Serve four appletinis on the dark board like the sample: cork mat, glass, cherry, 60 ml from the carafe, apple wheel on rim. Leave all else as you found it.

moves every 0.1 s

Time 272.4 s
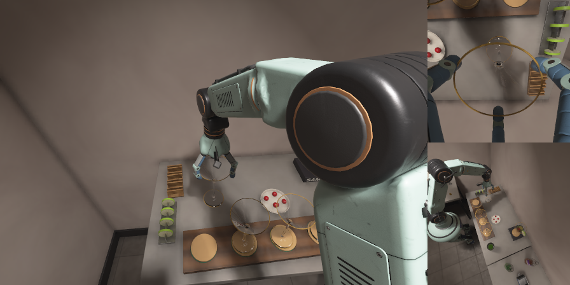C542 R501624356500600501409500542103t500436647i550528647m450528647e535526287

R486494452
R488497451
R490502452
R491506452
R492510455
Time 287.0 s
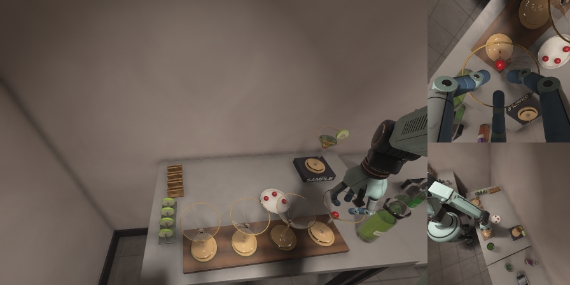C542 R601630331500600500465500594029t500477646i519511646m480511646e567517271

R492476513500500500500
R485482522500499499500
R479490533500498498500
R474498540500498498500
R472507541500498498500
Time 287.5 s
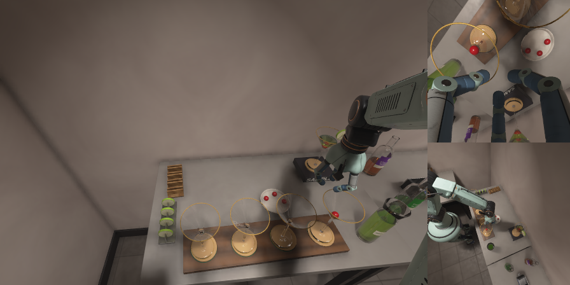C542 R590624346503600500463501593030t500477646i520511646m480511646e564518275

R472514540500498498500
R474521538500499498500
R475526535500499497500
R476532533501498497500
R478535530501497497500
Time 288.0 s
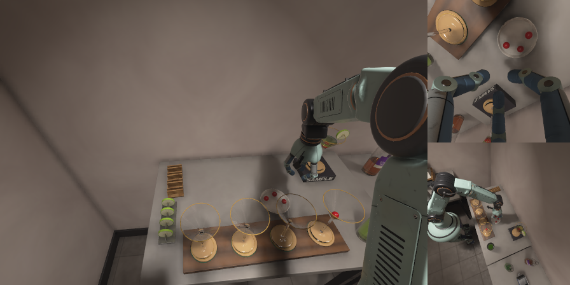C542 R577637365508600499460504592030t500477646i520511646m480511646e561527293

R483538524500497497500
R487541516500497496500
R493546505501497496500
R498548494501497497500
R502543488500498497500
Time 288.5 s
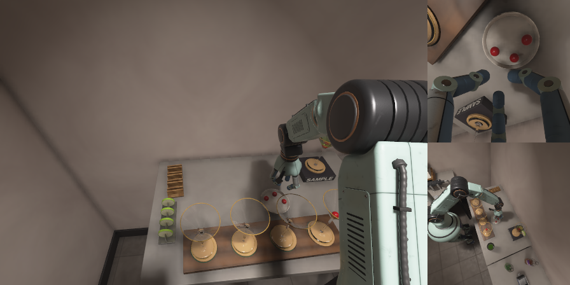C542 R572661369515599499456507589030t500477646i520511646m480511646e558539307

R503537487500498498500
R502528490500499499500
R501518493500500499500
R500508496
hold
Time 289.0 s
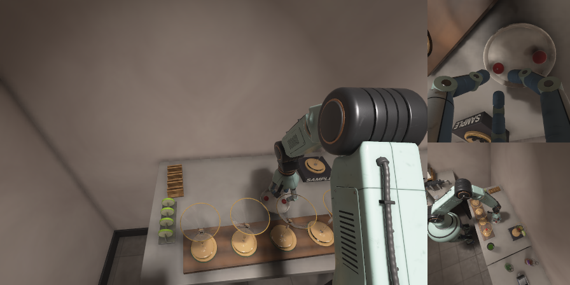C542 R573672366517599499455508589030t500477646i520511646m480511646e558544311

R500500500
hold
Rt500498500i502501500m499501500
R500501500502502499500
R499503499504505498500
R499505498506509496500
R499506499508511495500
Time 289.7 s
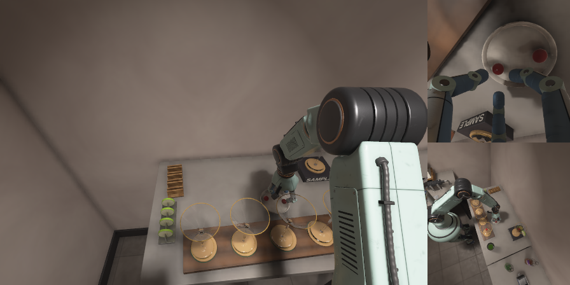C542 R573673365520598503462505592033t500475646i521512646m479512646e557543311

R498507499509512495500
R497508499509511496500
R500512499506508497500
R502515500504505498500
R504517502
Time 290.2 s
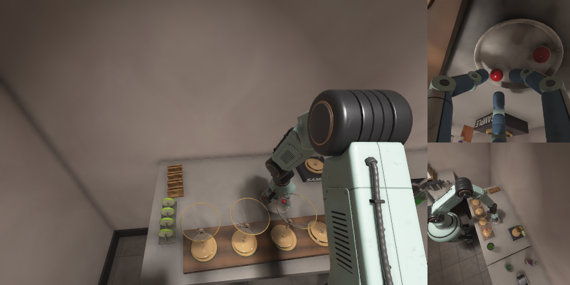C542 R573679365528595512478495597033t500475646i521512647m479512646e555546313

R504515502
R503509501
hold
hold
Rt500504500i498498501m504498500
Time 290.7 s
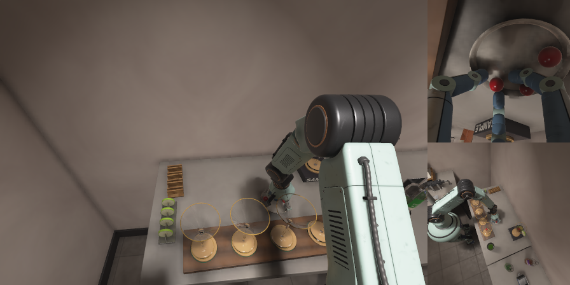C542 R574682366528595512478494597032t500475646i520512646m479512646e555548315

hold
Rt500504500i498498501m504498500
Rt500504500i498498501m504498500
Rt500504500i497498501m504498500
Rt500504500i497498500m504497500
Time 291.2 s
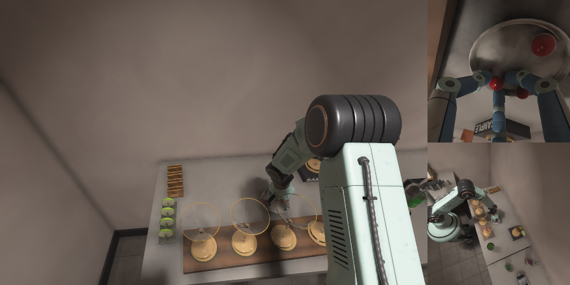C542 R574683366528595512478494597021t500481647i515509646m484510647e555548315

Rt500499500i497497500m499500500
Ri497497500
Ri497498501
Ri496498500
Ri496498500
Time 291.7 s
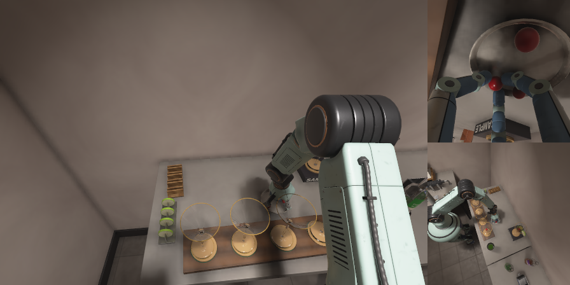C542 R574683366528595512478494597019t500480647i511506647m483510647e555549315

Ri495497500
Rt500501499i499499499m502499499
Rt500505498i496497497m505497498
Rt500504498i498498497
Rt500503499
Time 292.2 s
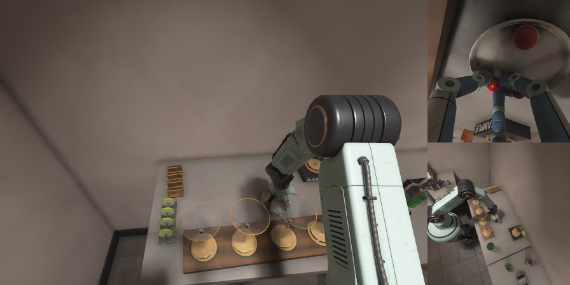C542 R574683366528595512478494597015t500481646i507505646m484509646e555549315

Rt500503499
Ri497498499
Rt500504499m503497498
R500499500
R500491500m504497498
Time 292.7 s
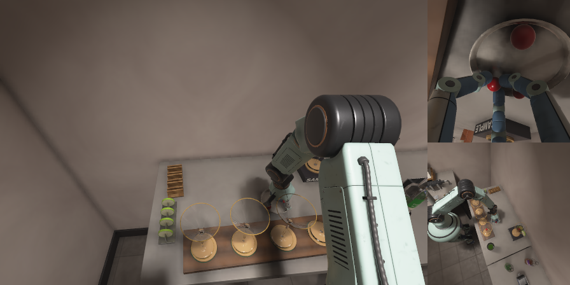C542 R574683366528595512478494597014t500481646i507504646m485509646e555548315

R500482500i497498498
R498471501
R496462502t500504498
R494455503499499502500m504496498
R492451503498499503500t500505498
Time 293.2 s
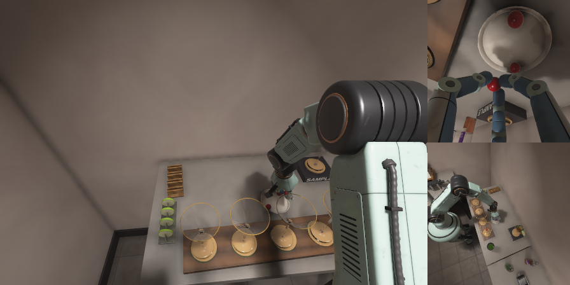C542 R573666366527596512478494597014t500482646i507504646m485509646e555538306

R492450499498498503500i496497498m505496498
R493450494498498504500
R496451489497498504500
R498452484497498504500m505496497
R499455479498498505500
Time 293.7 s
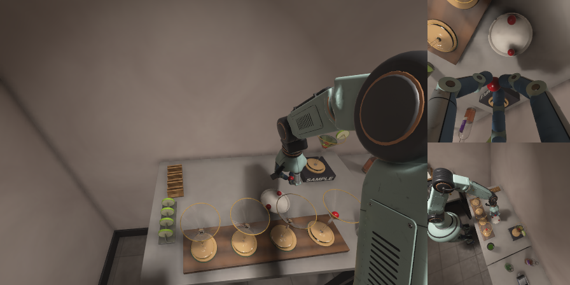C542 R569639362520598509475496597014t500482646i507504646m485509646e555524289

R499458474497498505500
R497461468497497505500
R495467465497497505500
R493477466497497505500
R492487470496498505500
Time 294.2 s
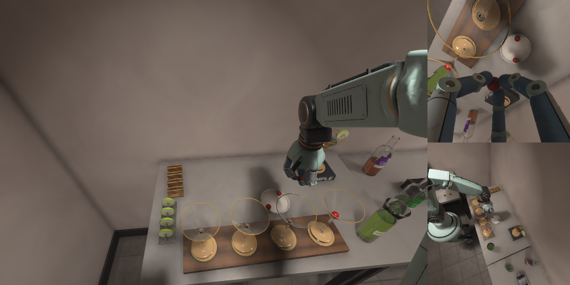C542 R567620345510599506469497595014t500482646i507504646m485509646e555514267

R494495478497499504500
R496499485498499502500
R496502487498499502500
R495505485498499503500
R496512479498498503500
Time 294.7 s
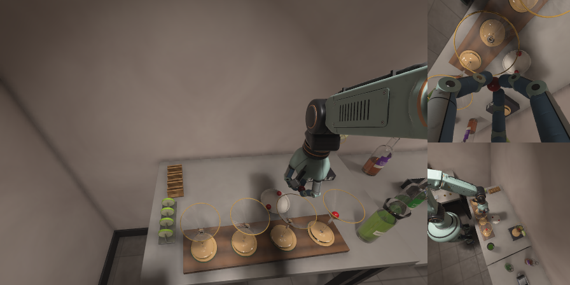C542 R564620335504600502467499595014t500482646i507504646m485509646e555512260

R498516475498498504500
R501515478498498503500
R503512486499499502500
R502507494
Ri497497498
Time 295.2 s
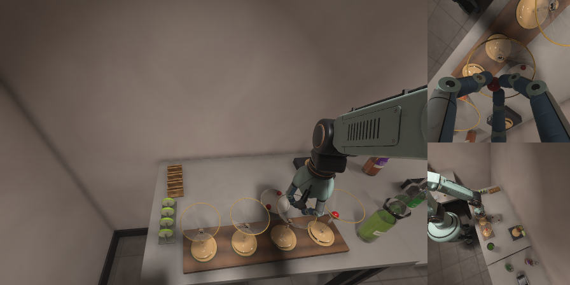C542 R564627326500600500465500594014t500482646i507504646m485509646e555512257

R500500499
hold
R500501500
R499507500
R499514500
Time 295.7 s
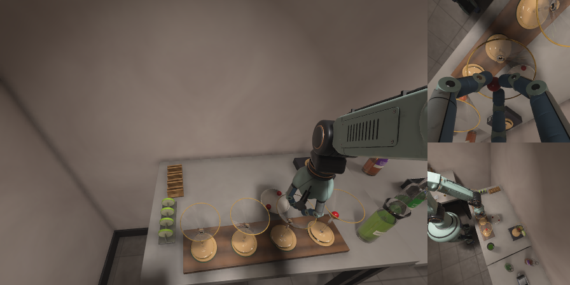C542 R564628326500600500465500594014t500481646i507504646m485509646e555512258

R499520500
R500522500
R500519499
R500514499t500504498i498498499m503497498
R500508500t500501500i499499500m501499500
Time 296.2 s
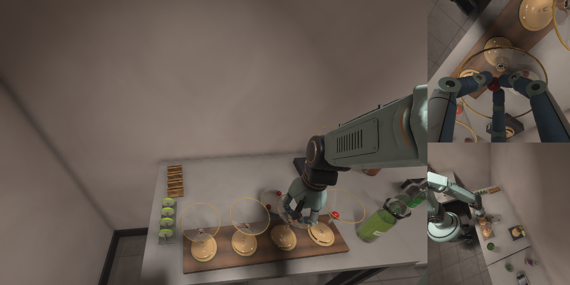C542 R564638325500600500465500594014t500481646i507504646m485509646e556514265

Rt500499500i501501500m499501500
Rt500497500i503502500m497502500
Rt500497500
Ri503502500
Rt500501500i508504500m500499500
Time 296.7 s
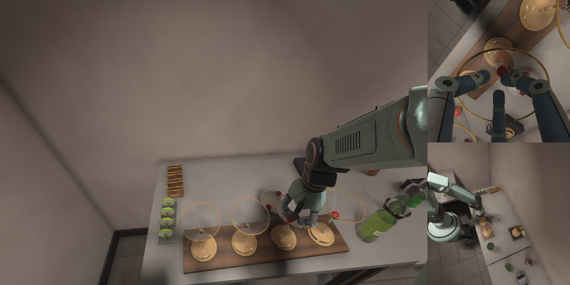C542 R564638325500600500465500594021t500478647i510506646m482511646e556514266

Rm500500501
Rt500501500i506503501
Ri503502501
hold
R500498500
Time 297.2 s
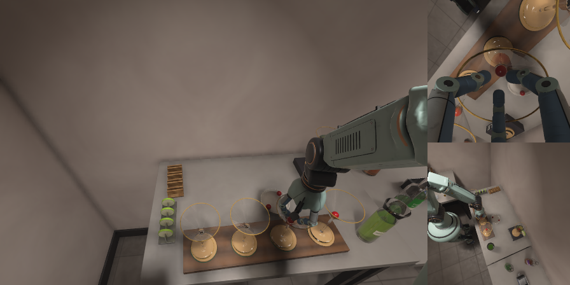C542 R564638325500600500465500594026t500479646i518510647m482511647e556514266

R499490500
R499481501t500496500i504502500m497502500
R500474503
R499471507i503502500
R496474520501499500500
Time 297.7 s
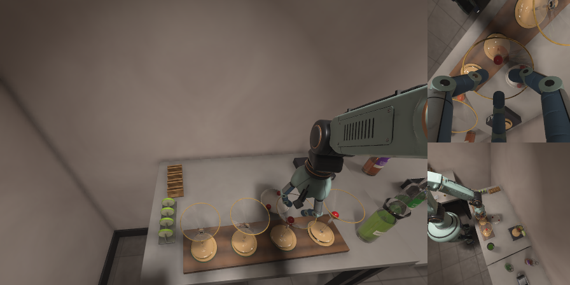C542 R563626328500600501465499594033t500475647i521512647m479512647e555512259

R493481534502498499500
R490491545503498497500
R488502550504498496500
R487515548504498496500
R488526546505498496500
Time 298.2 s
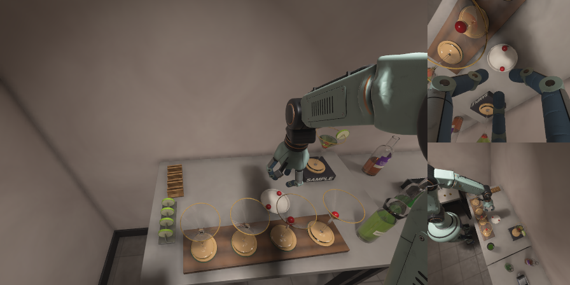C542 R557627352506600506461497592034t500475647i522512647m479512647e554517273

R494535542507497496500
R502540537508496495500
R511544529507496495500
R517547523507497495500
R520549515506498495500
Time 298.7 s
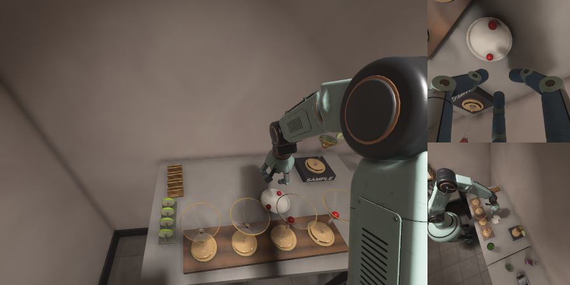C542 R561649370514597518455490589034t500475647i522512647m479512647e553528294

R521550509505498496500
R520548505505498497500
R517543503504498498500
R511533501
R507522499502500499500
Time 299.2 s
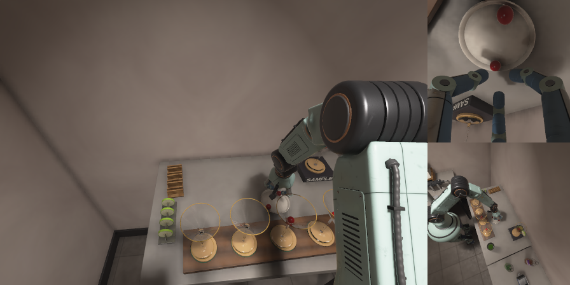C542 R570671372517596524453487587034t500475647i522512647m479512647e556540307

R504511499501500499500
hold
hold
hold
R503507502
R506513504501500499500
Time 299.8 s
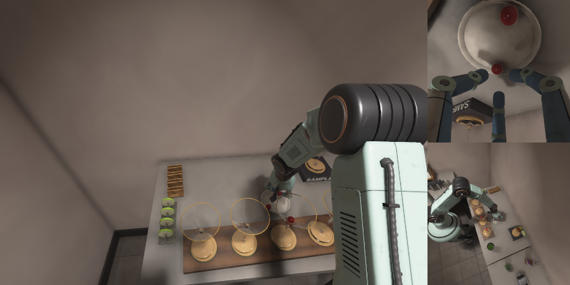C542 R571673373518595525452486587034t500475647i522512647m479512647e557542310

R506517505
R505518505
R504516504
R503514503
hold
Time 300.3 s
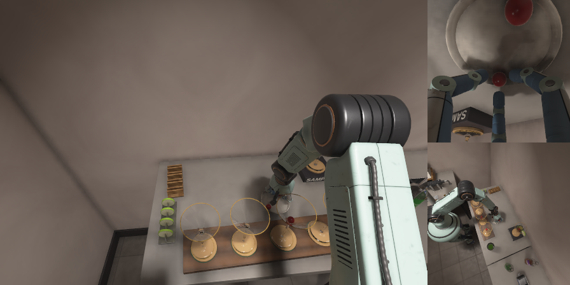C542 R573682375519595525452486587034t500475647i522512647m479512647e558549315

R501502501
hold
Rt500505500i497498500m505497499
hold
Rt500505500i497498500m504497500
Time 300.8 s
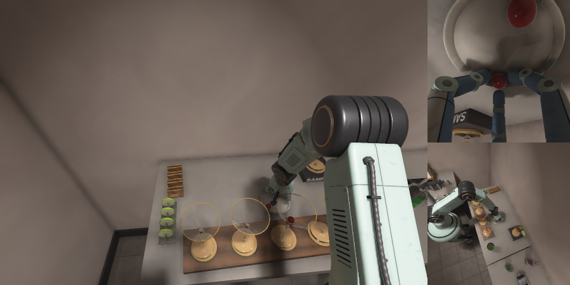C542 R574683375518595525452486587026t500479646i519511646m482511646e558549315

Rt500504500i497498500m504498500
Rt500504500i497498500m504498500
Rt500504500i497498500m504498500
Rt500499500i501500500m504498500
Rm502499500
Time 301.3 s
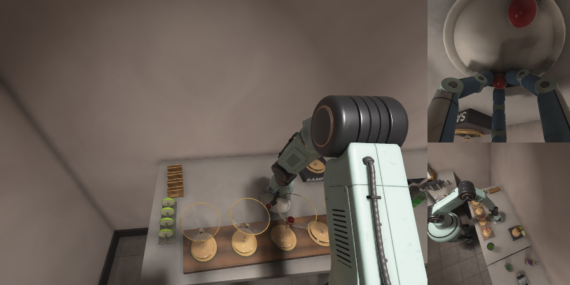C542 R574683375519595525452486587019t500483647i516510647m487508647e558549315

Rt500504498i496497498m503498498
Rt500506498i494497498m504497497
Rt500505499i495497499m503498498
Ri495497498m504497498
hold
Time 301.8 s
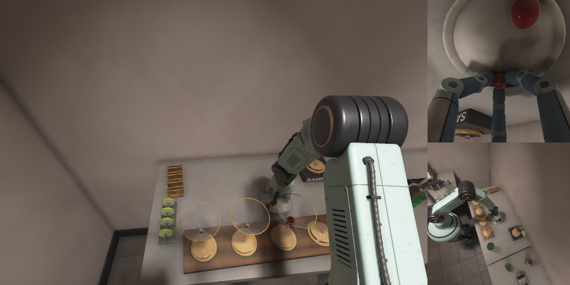C542 R574683375519595525452486587017t500484647i516509646m487508646e558549315

hold
R500491500m504498498
R499481500
R495471500
R490464499499499500500
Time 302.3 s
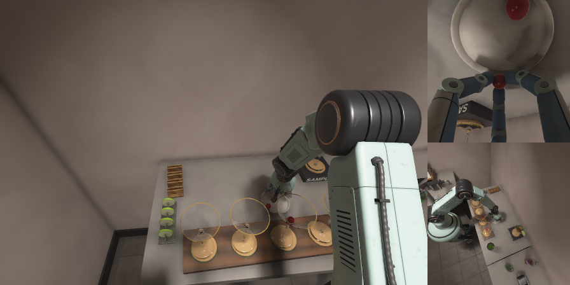C542 R573675375519595526452486587017t500484647i516509646m487508646e557544311

R482461498498498500500
R474460497498497500500
R470458496498497501500t500505498i495497498m505497498
R471459493498496501500t500505497i494496497m506497497
R472459491498495501500t500506497
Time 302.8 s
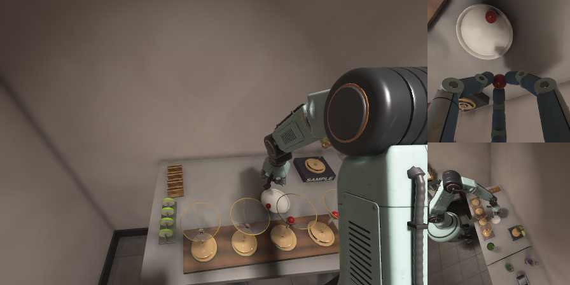C542 R560653373517596524448488584016t500484646i516509646m488508646e552531298

R473458489498495501500i493496497
R474459485497494501500t500505498
R477461480495492501500
R481462475494489502500
R485464470493487503500
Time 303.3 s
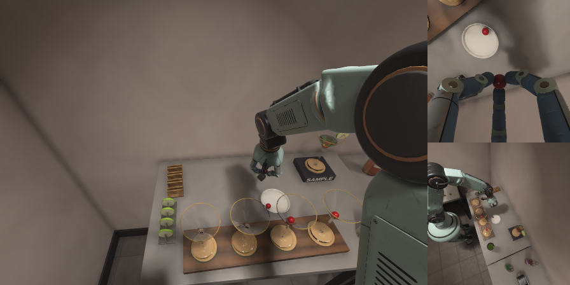C542 R547631363512597520436492577016t500484646i515509646m488508646e549520281

R490471468493486503500
R491478468492484502500
R488486465492484502500
R484493461492485502500
R481500458492486502500
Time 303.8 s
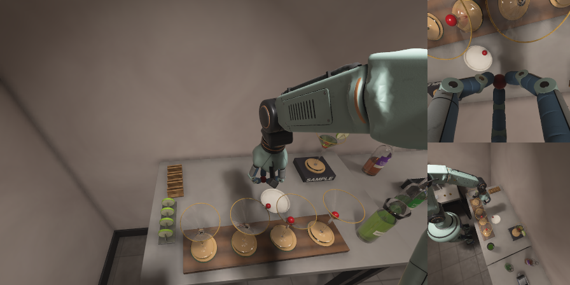C542 R540621343504600509418498557016t500484646i515509646m488508646e551514265

R479507457493488502500
R481511460495491502500
R484512466496493501500
R488510475497495501500
R492508484498497501500
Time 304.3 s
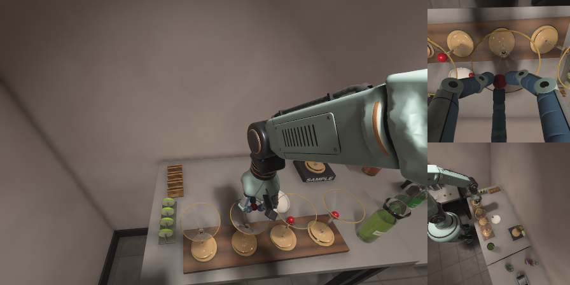C542 R530626324501600501409500542016t500484646i515509646m488508646e551512257

R497504492
R499501498
hold
hold
R500507500
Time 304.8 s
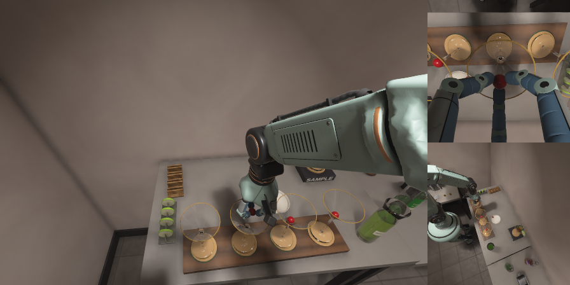C542 R529627322500600500409500541016t500484646i515509646m488508646e551512256

R500515500
R500521501i492497497m505497498
R500522501
R500519500
R500514500t500504498i495497497m504498498
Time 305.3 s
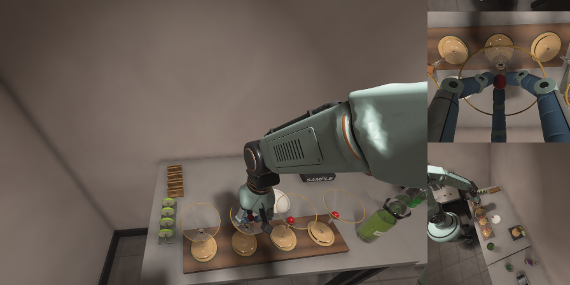C542 R529637322500600500409500541016t500484646i515510646m487508646e549514263

R500508500t500501499i498499499m502499499
Rt500499500i501500500m499501500
Rt500497500i503501500m497502500
Rt500497500i503501500
Ri502501500
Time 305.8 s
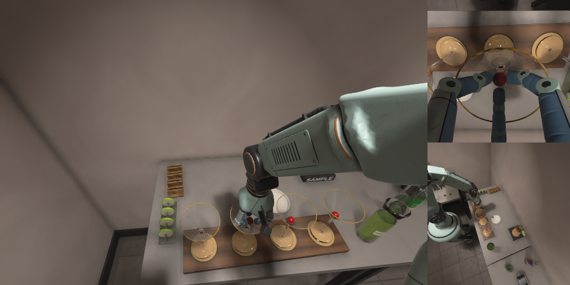C542 R529639322500600500409500541022t500482646i517511646m485509646e548514265

Rt500498500i501500500m497501500
hold
Ri500499500
hold
hold
R500491500
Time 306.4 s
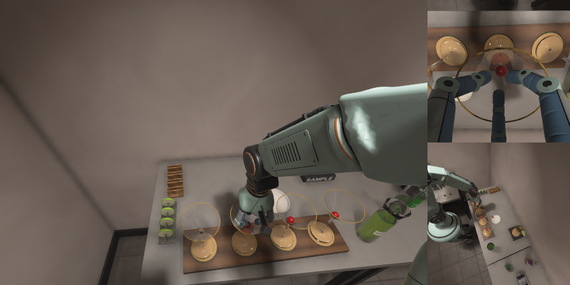C542 R529639322500600500409500541026t500480646i518511646m482510647e548514265

R499481500t500497500i502501500m498501500
R499474500500500501500
R500471503
R499476514499499501500
R497483526498498502500
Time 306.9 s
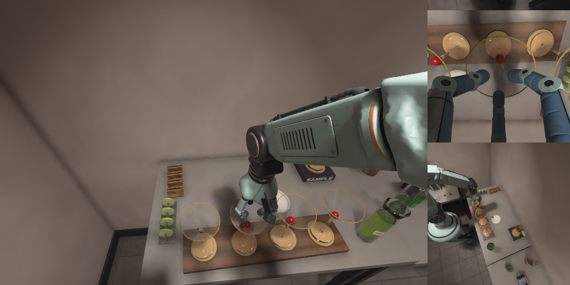C542 R529626324499600500409499541030t500477646i520512646m480511647e550512259

R496491540498497503500
R497497548498496503500
R501502552498495504500
R506506552498495504500
R512511549498495504500
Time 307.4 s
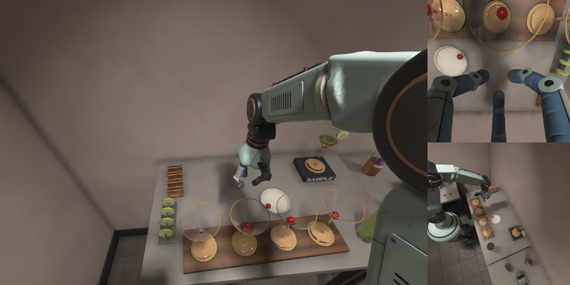C542 R528624349493600495406495534030t500477646i520512646m480511647e548519279

R517515545498495505500
R524521539498495505500
R529527533497494505500
R532533523497494505500
R533538513498494505500
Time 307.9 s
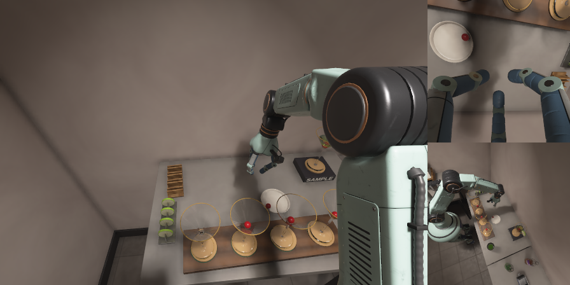C542 R541637368485598487404488524030t500477646i520512646m480511647e552534301

R531541503498495505500
R529543496498495504500
R526544491499496503500
R523543488499497503500
R519540487499497503500
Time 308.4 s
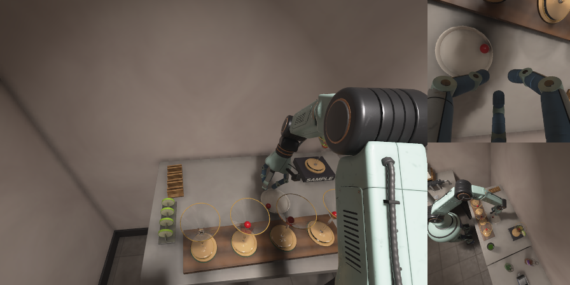C542 R556660366478596482403481517030t500477646i520512646m480511647e561545312

R516536487499497502500
R511527489499498501500
R506518492
R503508496
R501502499500500500500
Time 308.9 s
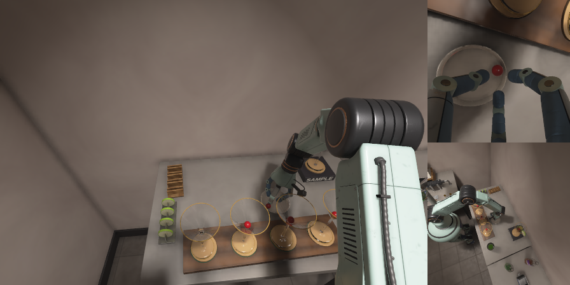C542 R561673361476595479403479514030t500477646i520512646m480511647e565551316

hold
hold
R500502501499502500500
R500503501497505501500
R500505501495509501500
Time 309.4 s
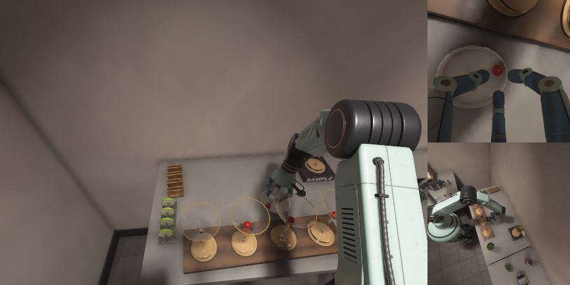C542 R561673362474594478404479520030t500477646i520512646m480511647e566552317

R500507501494512501500
R500507502495513501500
R500507501495512501500
R498511499496508501500
R496515497498504501500
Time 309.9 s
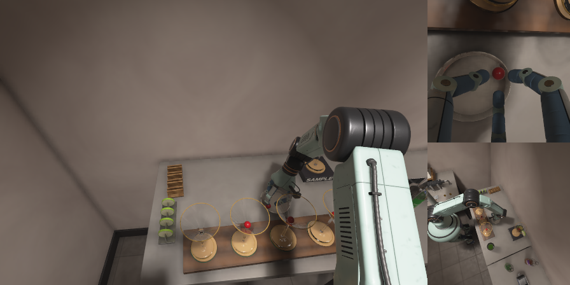C542 R560678362468592475410480539030t500477646i520512646m480511647e568557320

R495516496
R495514496500501500500
R497508498
hold
Rt500503501i496498500m504498500
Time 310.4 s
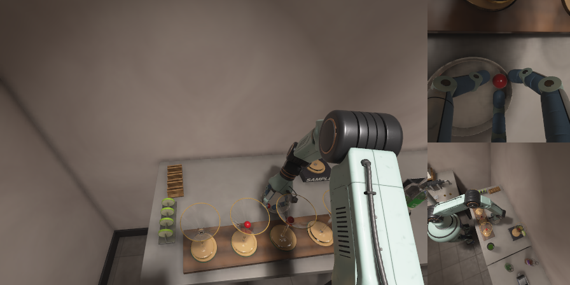C542 R559682361468591475411480541029t500478646i520512646m481511646e568560321

hold
Rt500503501i496498500
Rt500504500i496498500m504498500
Rt500504500i496498500m504498500
Rt500504500i498499500m504498500
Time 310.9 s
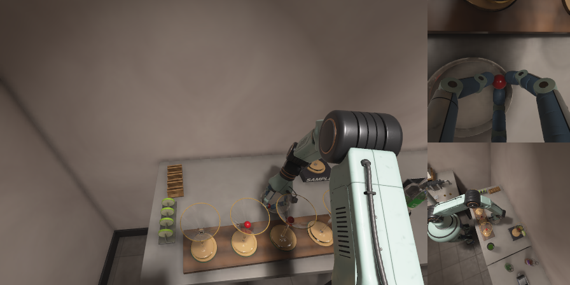C542 R559683361468591475411480541018t500484646i515509647m486509647e568560321

Rt500500499i498498499m501499499
Rt500503498i493496496m505496497
Rt500504498i492495496m506496496
hold
Ri494496497
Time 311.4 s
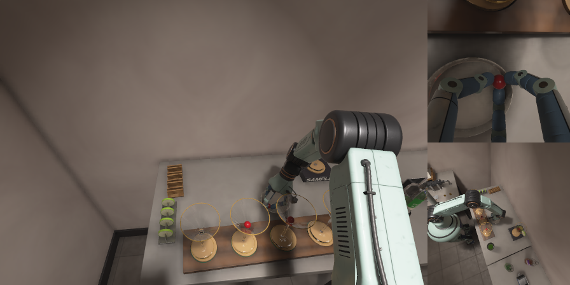C542 R559683361468591475411480541016t500484646i515508646m487508646e568560321

Rm505497498
hold
R500496500
R500488500
R498479501t500503499i495497498m504498498
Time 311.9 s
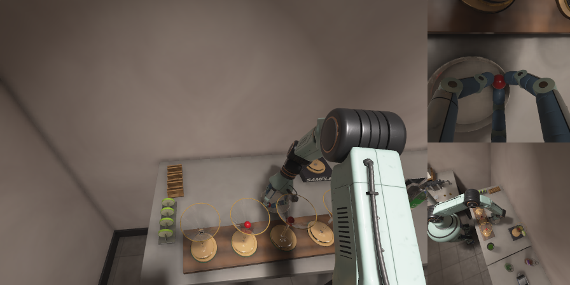C542 R559679361468591475411480541016t500484646i515508646m487508646e567559320

R496474503500499500500t500502499i496498498m503498498
R489473507501498499500
R479476514502497498500
R470475518502496498500t500503499
R464473519503495498500
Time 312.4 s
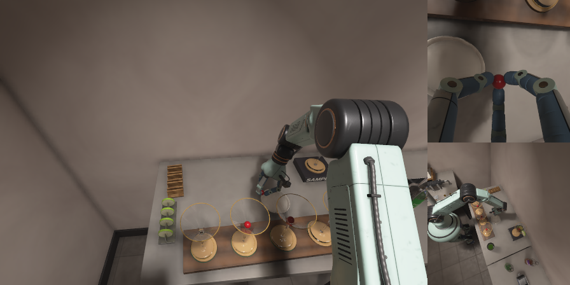C542 R548665367472593476408481535017t500484646i515508646m486508646e561552317

R463469513504494497500
R463466506505493496500
R465464498505493496500
R466462490505493497500
R470462482505493497500
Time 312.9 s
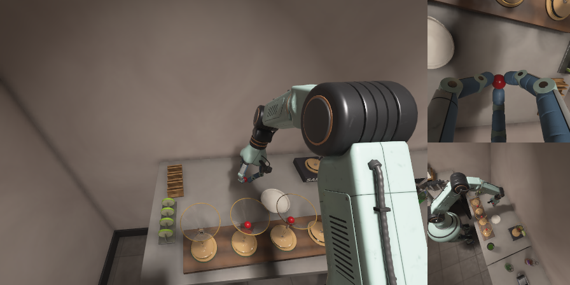C542 R530646366481597483404485522017t500484646i515508646m486508646e549540307

R473463476504493496500
R475464471504493496500
R477467468504493496500i495497498
R478469465504493497500t500504498m505498498
R478472462504493497500m504499499
